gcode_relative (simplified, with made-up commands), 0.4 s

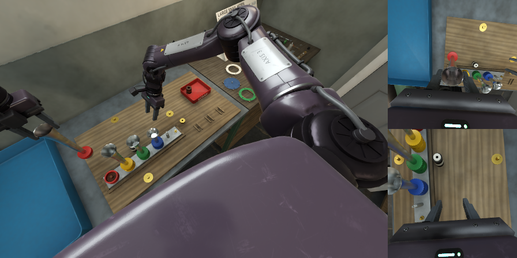R 574 -94 121, -6 37 -93, 99 16 0, 51. L 544 222 315, 0 0 -100, 15 -99 0, 49. Camera 114 -36 702, 41 -28 -87, -55 -83 0

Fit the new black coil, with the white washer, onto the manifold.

T1 G91 G1 X-25.0 Y67.4 Z3.1 A0.1 B-0.1 C16.7 S51.0
T2 G91 G1 X0.0 Y0.3 Z-0.1 A0.0 B0.0 C0.0 S39.2
